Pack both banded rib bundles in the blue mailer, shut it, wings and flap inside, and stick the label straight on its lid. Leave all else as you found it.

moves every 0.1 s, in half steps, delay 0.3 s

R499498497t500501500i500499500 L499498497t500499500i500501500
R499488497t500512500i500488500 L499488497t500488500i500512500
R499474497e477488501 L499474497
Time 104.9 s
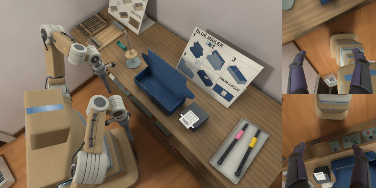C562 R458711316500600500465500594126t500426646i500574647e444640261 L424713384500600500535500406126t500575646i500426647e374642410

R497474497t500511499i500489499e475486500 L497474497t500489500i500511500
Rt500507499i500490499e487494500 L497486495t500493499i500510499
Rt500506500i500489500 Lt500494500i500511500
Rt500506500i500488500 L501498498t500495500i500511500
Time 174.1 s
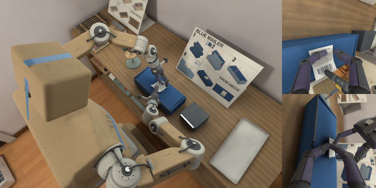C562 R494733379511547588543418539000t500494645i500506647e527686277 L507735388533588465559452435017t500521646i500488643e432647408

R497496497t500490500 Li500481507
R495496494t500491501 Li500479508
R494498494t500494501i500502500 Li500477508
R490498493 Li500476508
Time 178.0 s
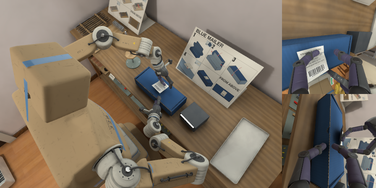C562 R496739362511547588543418539014t500484646i500515647e530687264 L512732382532589467560454435038t500521646i500467646e437646402

L484518497i500488505
L482514496i500487505
L482512496
L482512498
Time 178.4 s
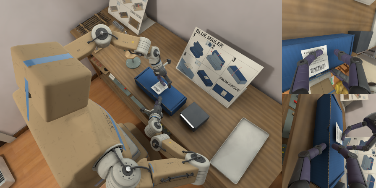C562 R497739362511547588543418539014t500484646i500515647e530687264 L510733384533588466559453435027t500521646i500477647e435647405

L480510502i500482504
L478508503i500480504
Rt500501501 L479508506
L479508506i500478503
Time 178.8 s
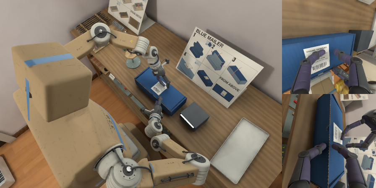C562 R497739362511547588543418539015t500484646i500515647e530687264 L509733384533588465559452435022t500521646i500483648e433647406

L480508504i500477503
Rt500500499 L481508500
L481508494i500476502
L480508491i500476502
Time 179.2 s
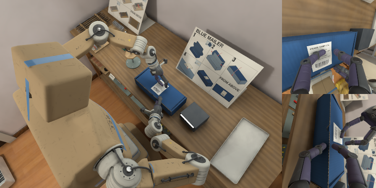C562 R497739362511547588543418539014t500485647i500515647e530687264 L506733385533587464559451435021t500521646i500483648e431646409

L480508490i500476502
L481508488i500477503
L481508488
L481510488
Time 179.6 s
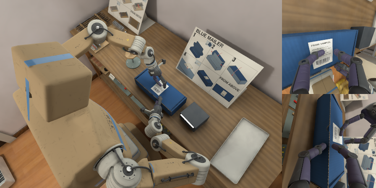C562 R497739362511547588543418539014t500484646i500515647e530687264 L504733384534587465559451435025t500521646i500479646e429645411

L481510488
L481510488
L481510486i500480503
L480510485i500481503
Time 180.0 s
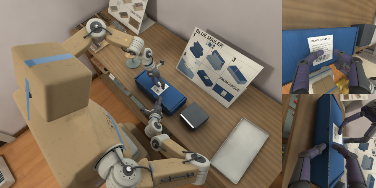C562 R497739362511547588543418539014t500484646i500515647e530687264 L501733382533587465559452435027t500521646i500478646e427645412

Rt500500501 L481510486i500481504
L481510486i500482504
L481510486
L481510486
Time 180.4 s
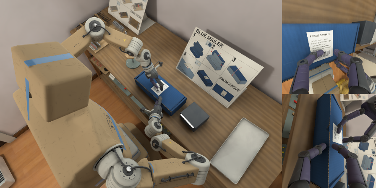C562 R497739362511547588543418539014t500484646i500515647e530687264 L499733380533588465559452435027t500521646i500478646e426644413

L483510486i500483504
L486512491
L489510494
Rt500501499 L491500495i500483504
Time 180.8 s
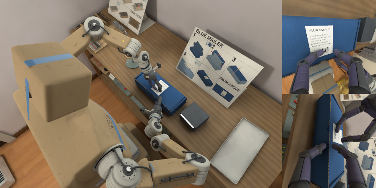C562 R497739362511547588543418539014t500484647i500515647e530687264 L497734378533588465559452435027t500521646i500478646e425644414

R499494497 L491488495i500483504
R495476490e506486500 L492480498
R491458482497500501500t500494500i500506500 L496470501t500506500i500482501
R498444480492500506500t500486500i500513500 L492448504t500508500i500486499
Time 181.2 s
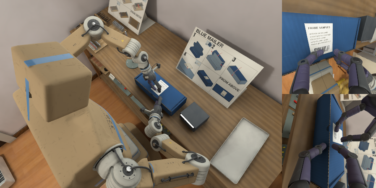C562 R497738362511547588543418539014t500485646i500515647e530687264 L496733377533588465559452435031t500521646i500474649e425643415

R510436480488500513500 L488428511i500503497
R529430482484498518500t500492500e550372493 L471428533i500512497
R545430485481498521500e544350495 L453440554
R559428487478500522500e529350488 L440446569i500508498
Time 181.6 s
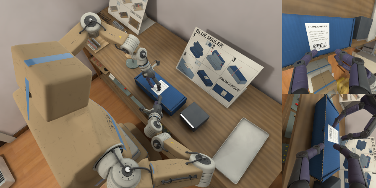C562 R497729358509550586546421541030t500476646i500522647e533682262 L495725378533587465559452435053t500527646i500458650e423639415

R564430489477500520500 L437450572i500504499
R569428488475500519500 L436450576
R564432489477500520500 L442454570
R540456492485502514500 L464472541
